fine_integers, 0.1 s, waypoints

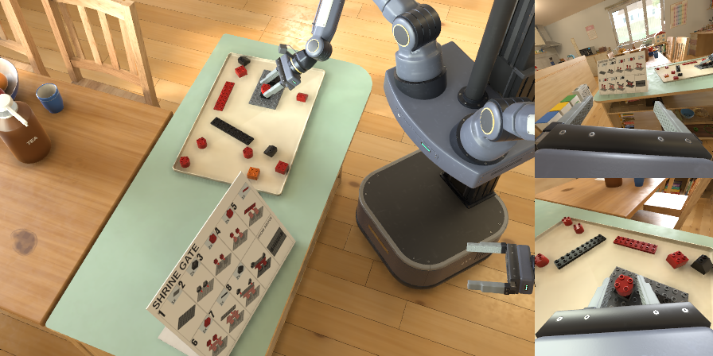R 464 -423 767, 77 -23 -59, -28 -96 0, 46. L 385 479 986, 78 -61 -16, -62 -71 -33, 110. Base. Camera 979 804 2220, -20 -52 -83, -89 46 -7
46402,-42273,76733,26655,-3890,13518,4587,38520,47899,98598,19673,-10797,18869,11000,0,0,0

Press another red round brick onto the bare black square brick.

48031,-41804,80351,26648,-3873,13530,4587,38438,47928,98570,19666,-10798,18881,11000,-19,-18,3
